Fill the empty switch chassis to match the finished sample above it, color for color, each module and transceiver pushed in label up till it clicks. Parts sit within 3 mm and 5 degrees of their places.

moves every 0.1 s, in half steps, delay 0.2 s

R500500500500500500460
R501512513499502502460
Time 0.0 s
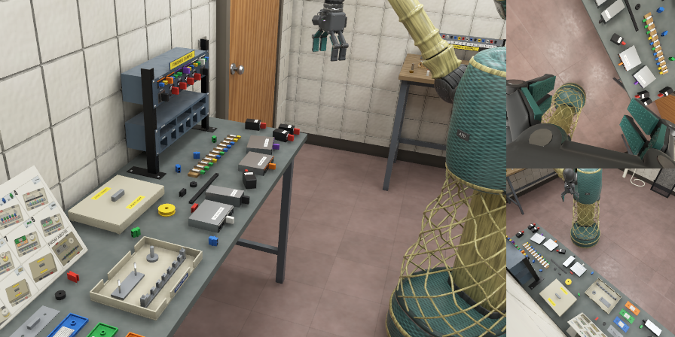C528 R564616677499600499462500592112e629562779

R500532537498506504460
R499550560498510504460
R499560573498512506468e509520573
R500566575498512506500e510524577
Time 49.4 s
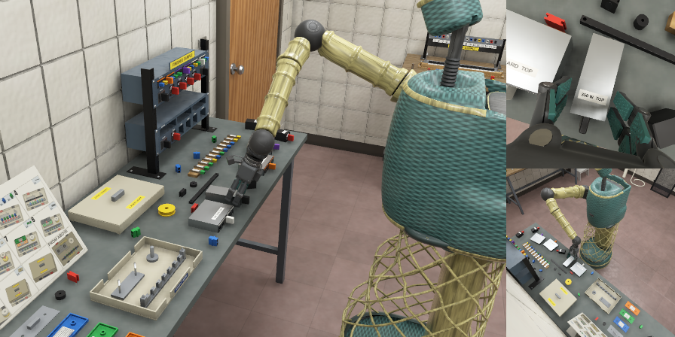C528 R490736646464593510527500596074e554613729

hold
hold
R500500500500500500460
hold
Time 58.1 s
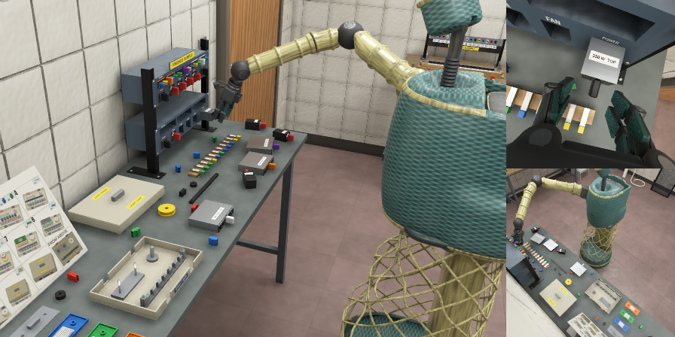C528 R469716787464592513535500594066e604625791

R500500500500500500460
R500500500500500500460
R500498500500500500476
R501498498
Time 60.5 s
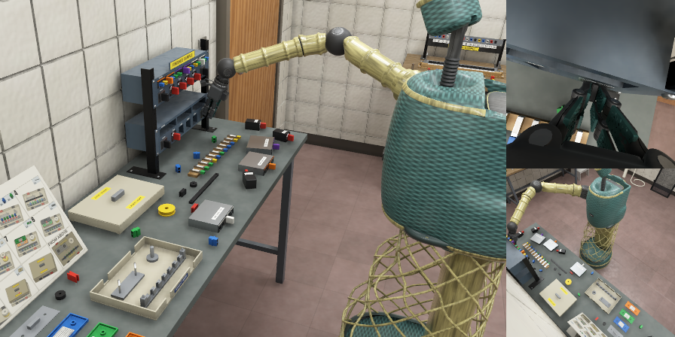C528 R455716793465593513535500594012e591631785

R504498495499500502515
hold
hold
hold
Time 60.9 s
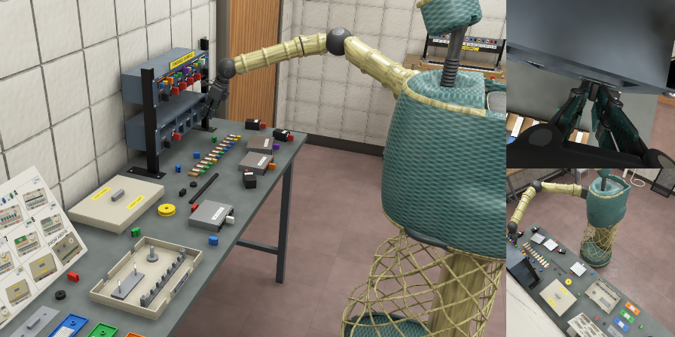C528 R456716792464593513535501594025e592631785

R502500494
R525492486
R552486482500498500512
R577486492e567478536
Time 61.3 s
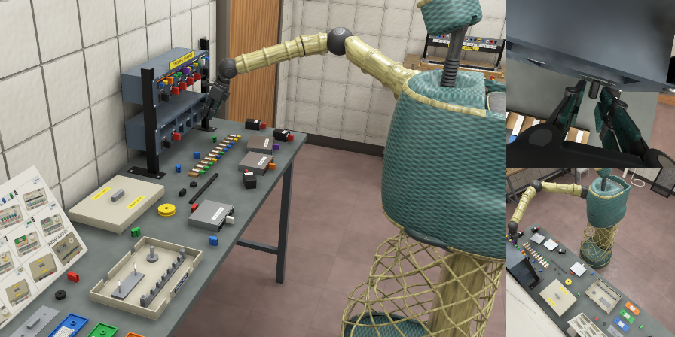C528 R457716792464592513535501594027e593631786

R587494505500496500500
R584506521501496498500
R580514530499494497500
R578516536499494497500e579514539
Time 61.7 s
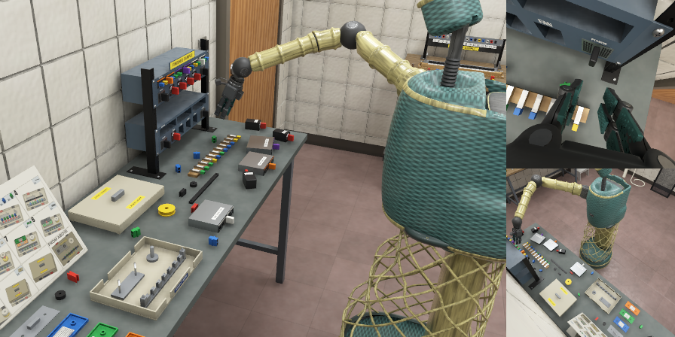C528 R473714791463592513533500594039e606626792

R581514539500494500500
R581514539500494500500
R581516539499494497500
R584516538499494497500e586522528
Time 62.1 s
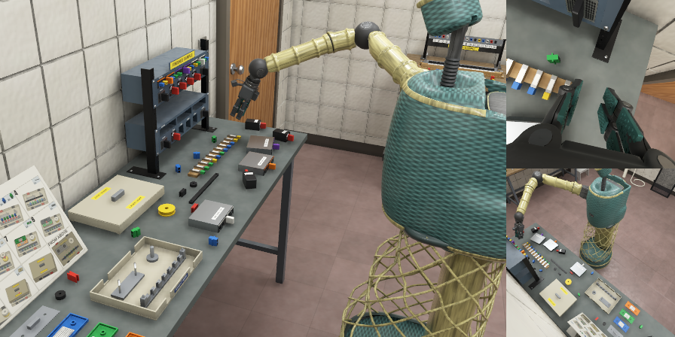C528 R490717800463592511529500596039e623627800

R587516542500492500500e590528528
R587516542500494500500e590528523
R576512537501494498500e579526517
R559510526
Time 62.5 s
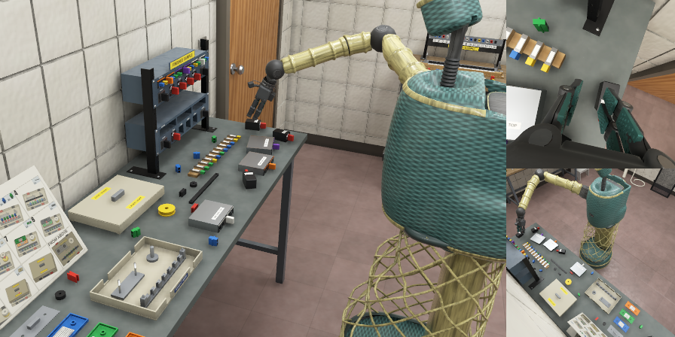C528 R509721809463592509524500597039e642631807

R542508519499496497500
R526504511
R515502506500500500500
R506500502
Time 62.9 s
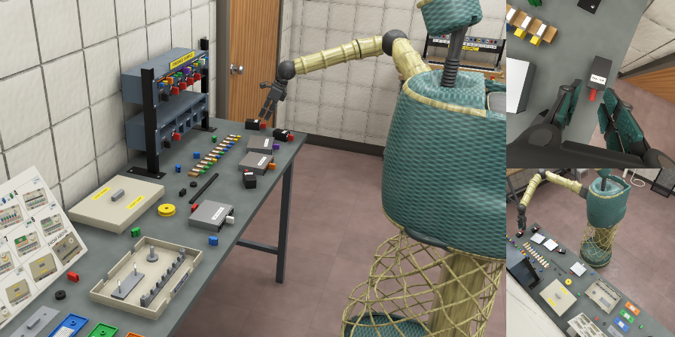C528 R521723814463593508521500598039e657636810

hold
hold
hold
R499520502
R498542504502500501500
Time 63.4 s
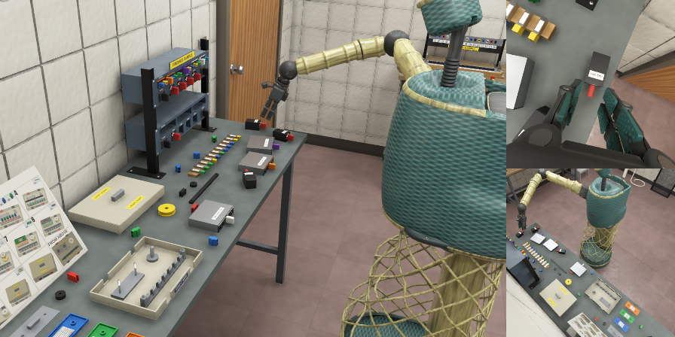C528 R522724815463593508521500598039e659637810

R497550503
R497542501
R501534498
R501524498
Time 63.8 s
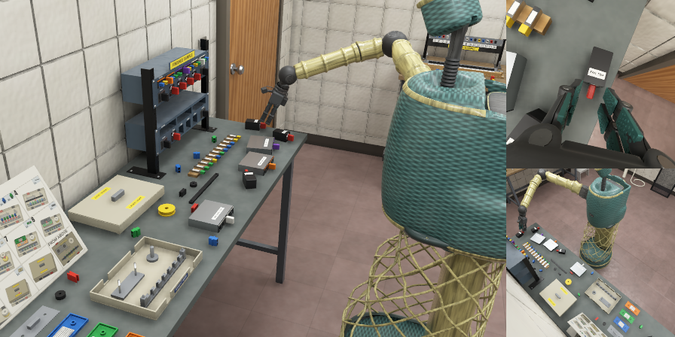C528 R521731816463593508521499598039e656638810

R503520499e499510502
R500512500e501512503
R501506498
R502504496
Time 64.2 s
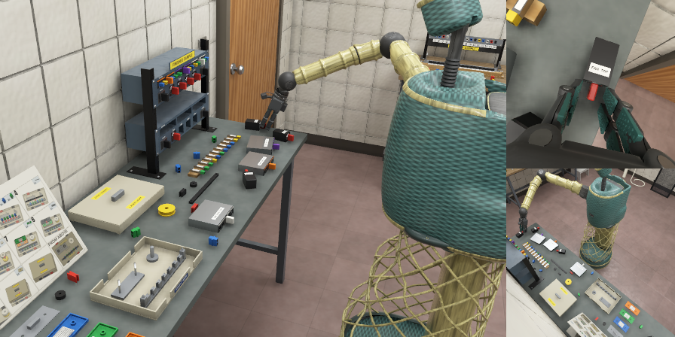C528 R521737816463593509521499598039e655640810

hold
hold
R500500500
hold
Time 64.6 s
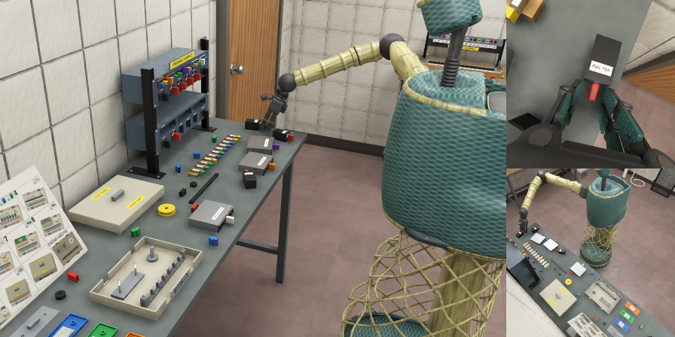C528 R522738816463592509521499598039e655641810

hold
R499498497
R499498497500500500461
hold
hold
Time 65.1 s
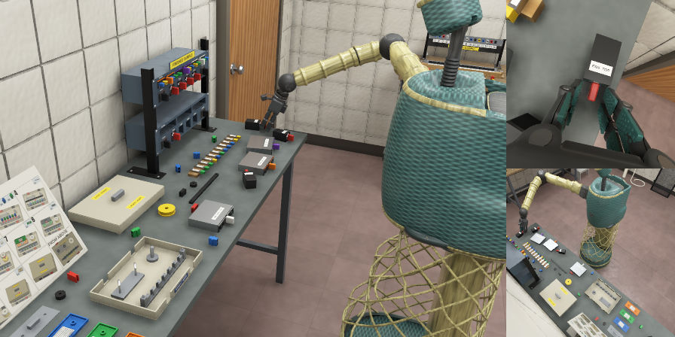C528 R522738816463593508521499598039e655641810

hold
hold
hold
R501484498
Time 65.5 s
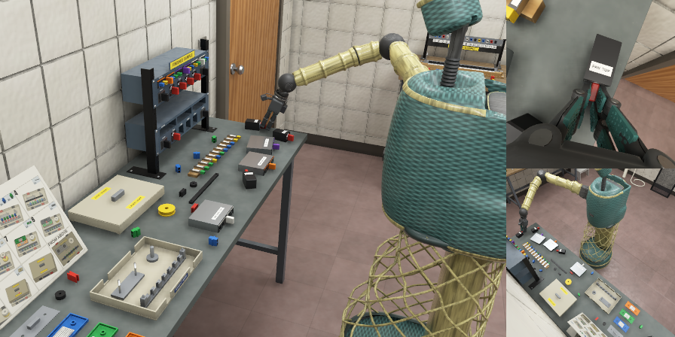C528 R521738816463593508521500598011e655641810

R501456498
R499428497
R497410497
R486412486e506478496
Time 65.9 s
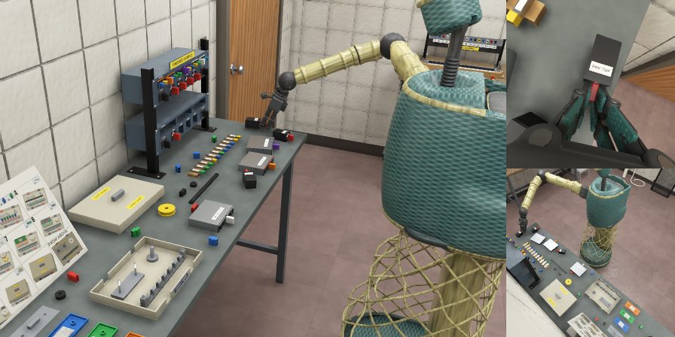C528 R522736816463593508521500598011e656639810

R472426469500502500500
R454448453500504500500
R443470443500504500500
R438486434500504500500e431474485
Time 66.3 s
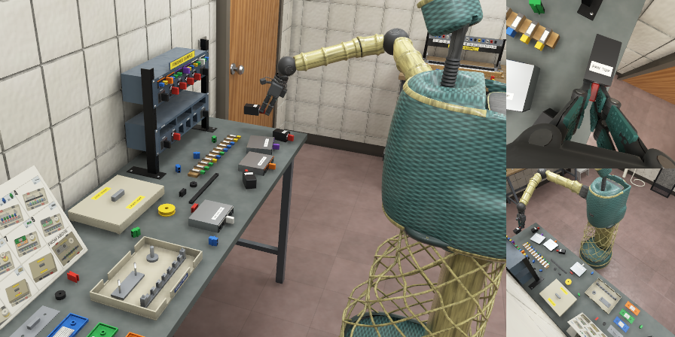C528 R519717813463593508522500598011e657634809

R437496431500506500500e425480483
R437500431500506500500
R437502431499506502500
R436498429499506502500e422480473
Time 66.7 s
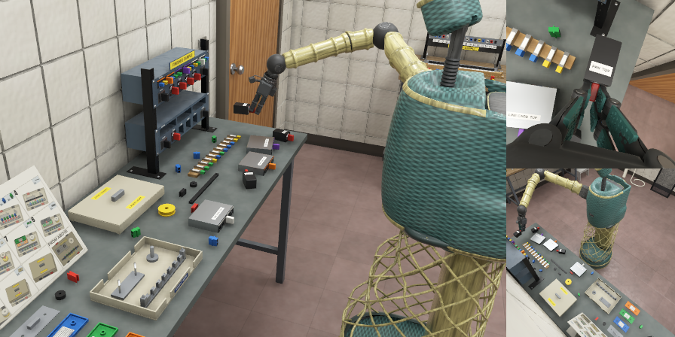C528 R506713800464593510525500597011e642628806

R433498425500506500500e418484469
R429500424502506501500e413486465
R429500426502506501500
R433500432499504502500
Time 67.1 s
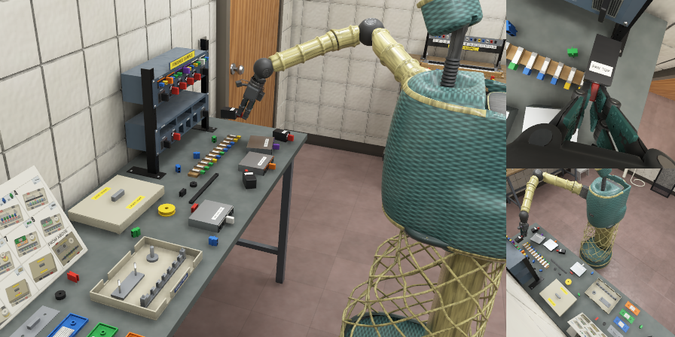C528 R492713784465593511530500595011e624623799

R435498443499504502500
R442498457e440502467
R454500470500502500500e454506475
R470500484e470504484
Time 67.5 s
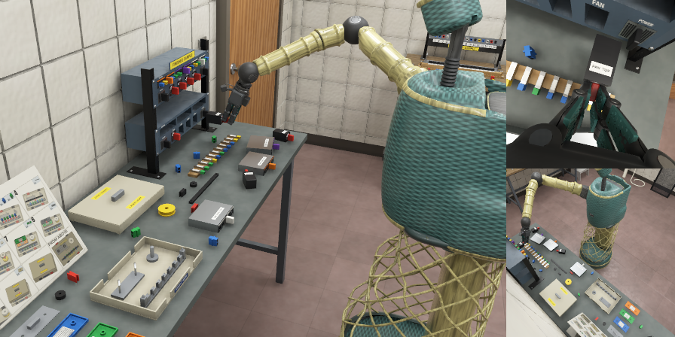C528 R476714770465593512534500594011e606620790

R481496494e484502491
R490498498
hold
hold
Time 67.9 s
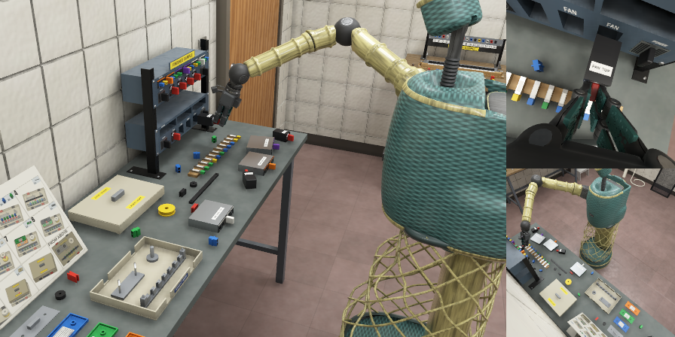C528 R469714766466593513535500594011e599621786

R502498501
hold
hold
hold
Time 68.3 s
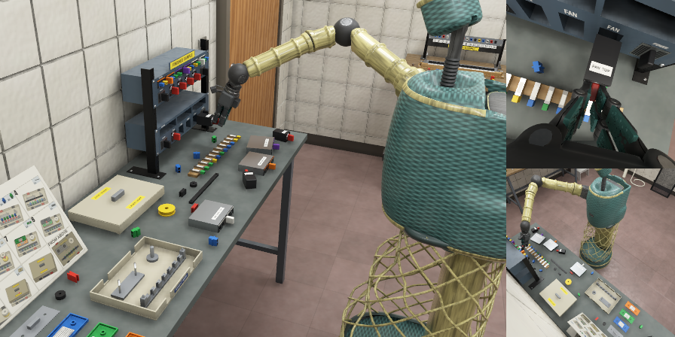C528 R468714766465593513534500594011e598621786

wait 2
R490508503501502503500
R480514507
R480512507
R483502506501500503500
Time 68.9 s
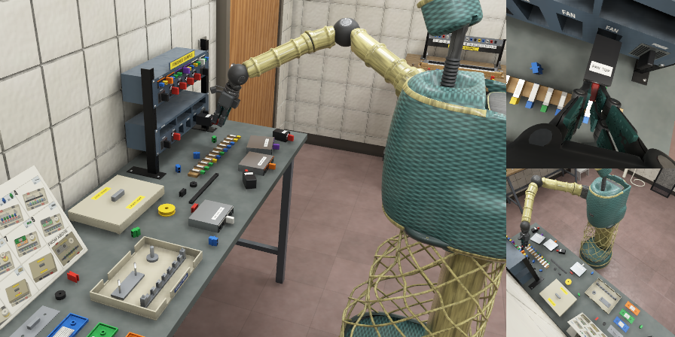C528 R468714766465593513535500594011e598621786

R485498505
R483498504
R488500504
hold
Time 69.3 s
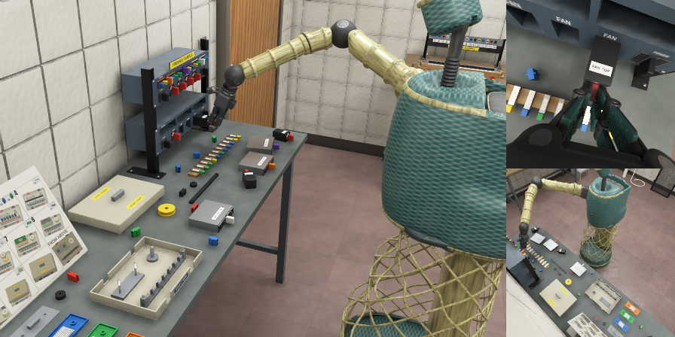C528 R463716768464592513535500594011e595623784

hold
hold
R480498507
R460498514e471518486
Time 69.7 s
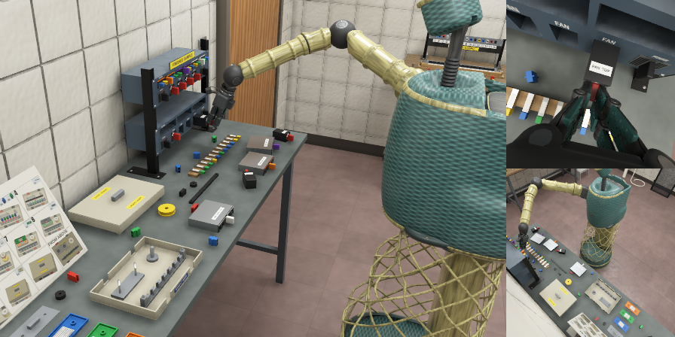C528 R462716768464592514535500594011e594623784

R448500518e462528482
R445500519
R453498515
R461498512
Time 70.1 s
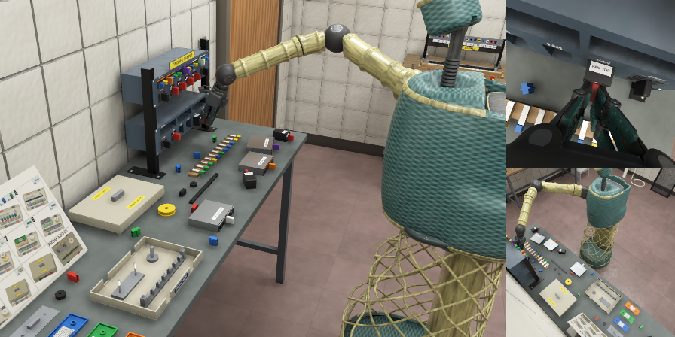C528 R455716771464593513535500594011e589627781

R467498512
R467498512
R466498514
hold
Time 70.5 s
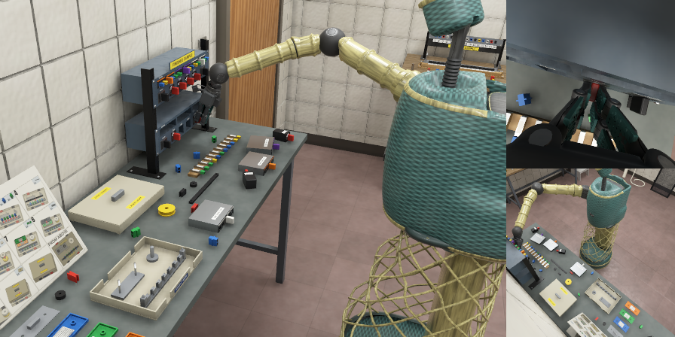C528 R448716774466593513535500594011e583630777

R467500512
hold
R468500511
R477500508
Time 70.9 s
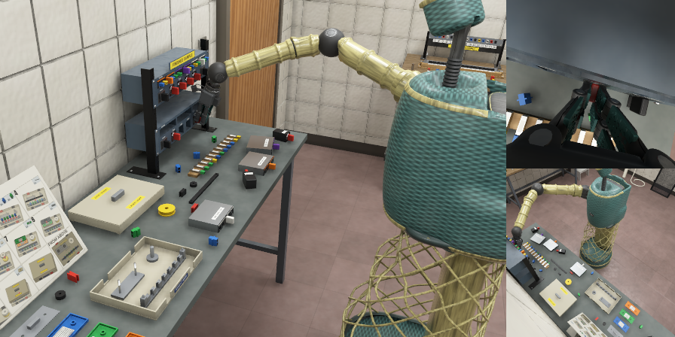C528 R448716774467594512535500594011e581631776

R488500504e509502510
R499500502e514498514
R505500498
hold
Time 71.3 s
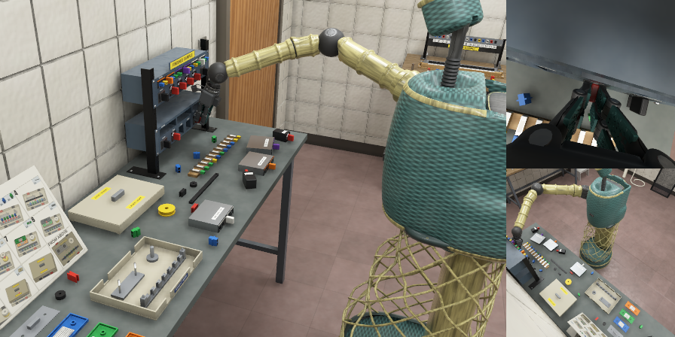C528 R448716774467593513535500594011e582630777

R504498495
R505498498
hold
R505498498502500501516
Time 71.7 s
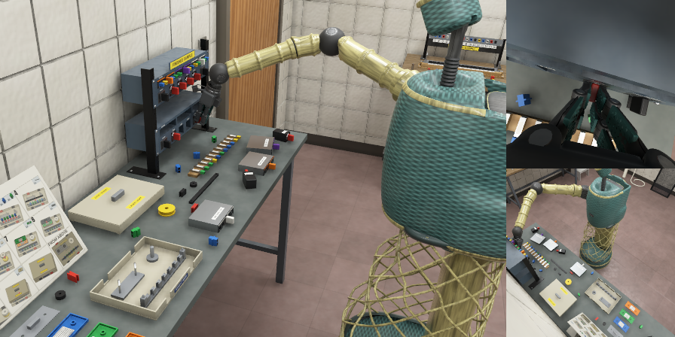C528 R448716774465593513535500594011e583630778

hold
R503498497
R501498498499500502500
R506500496
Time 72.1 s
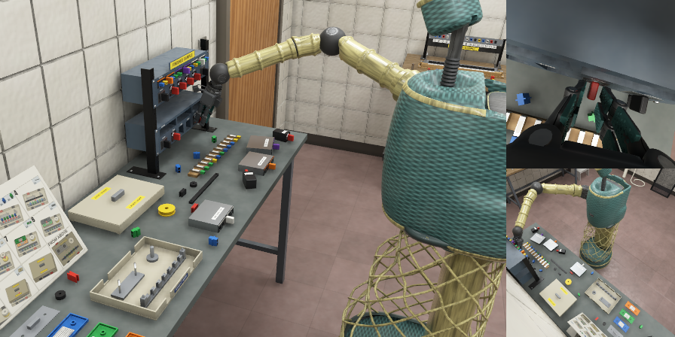C528 R449716774465593514535500594027e584629778

R531492489
R560484481500500500511
R583484482500502500500e564466534
R595494489500504500500e574472541
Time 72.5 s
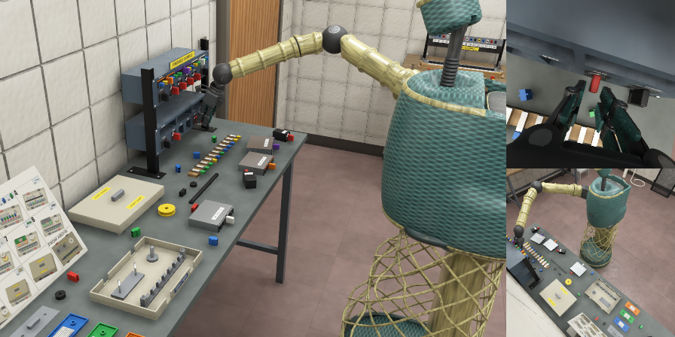C528 R453715772464592513535500594027e586628780

R599504501501504498500e578480542
R599508510499506497500e578488542
R601512513499506497500
R599510512498506499500
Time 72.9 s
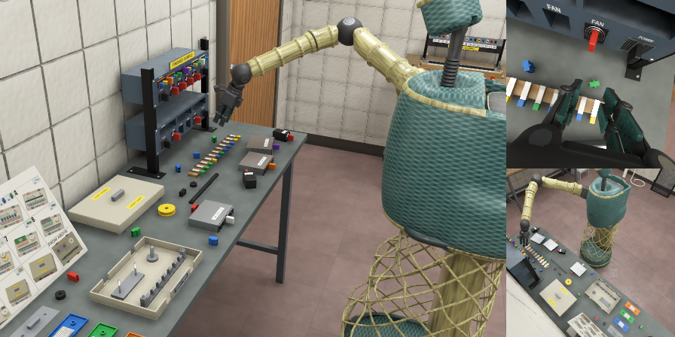C528 R473714771464592515538500593038e602621788

R599512510498506499500e581498535
R599512510499506497500e583502534
R601512513501506498500e586508533
R601512513501506498500e589512532
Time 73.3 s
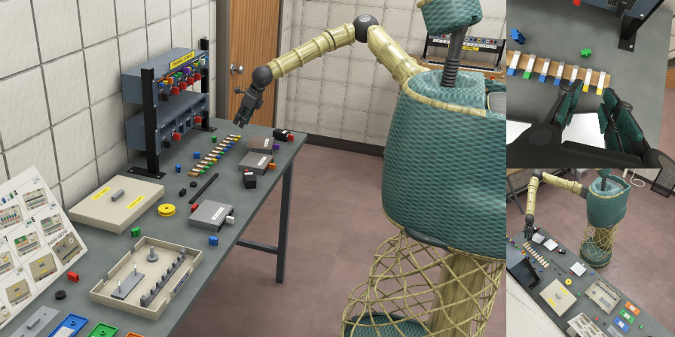C528 R495717773465592516542501591038e619619796

R605512512499506497500e596516530
R610512512499506497500e603522529
R611512513501506498500e607534528
R611514515501506498500
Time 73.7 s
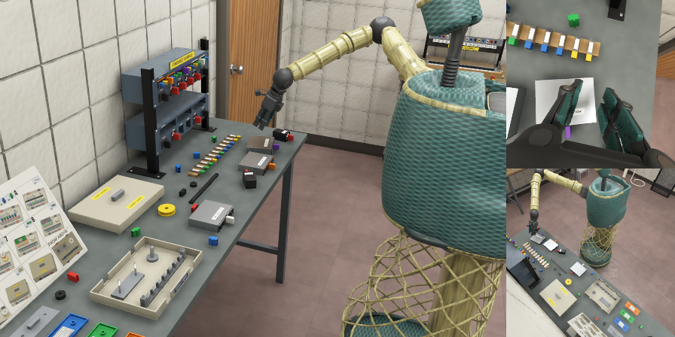C528 R517720776466592517546500589038e639622803

R604514514499506497500
R595512510499506497500
R577508507501506498500
R558506506
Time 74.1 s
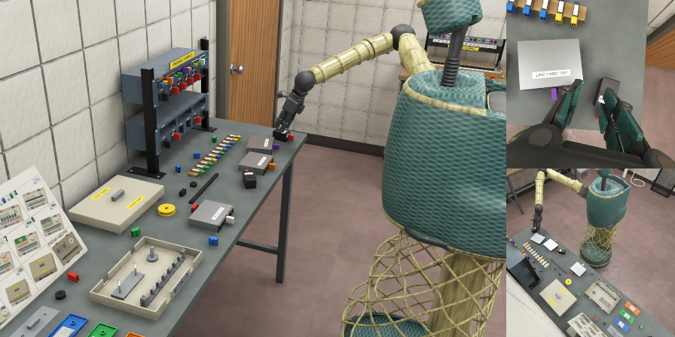C528 R540723779467592518550501587038e663630809

R535504505501502498500
R518502503
R508502501
hold
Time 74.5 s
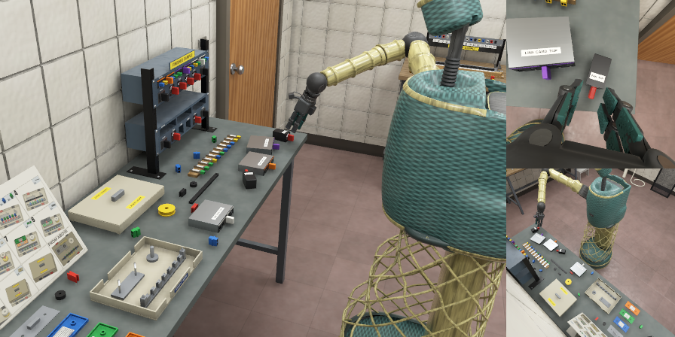C528 R551724781467592520552500586038e678638810

hold
hold
R501520503e497510501
R502542505e495514502
R502550505e488510502
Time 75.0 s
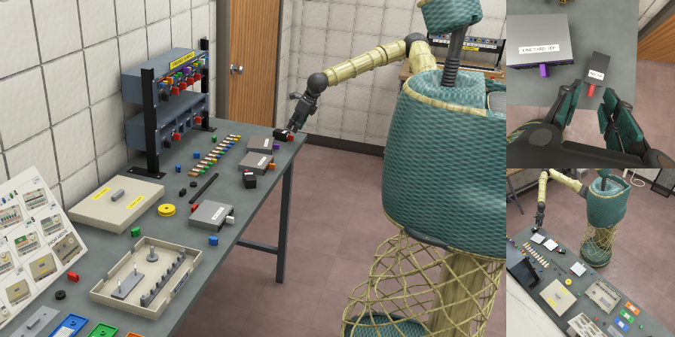C528 R552724781468593520552500586038e679639810

R499544502e484508502
R501534498e488504502
R501524498e491502501
R500514500
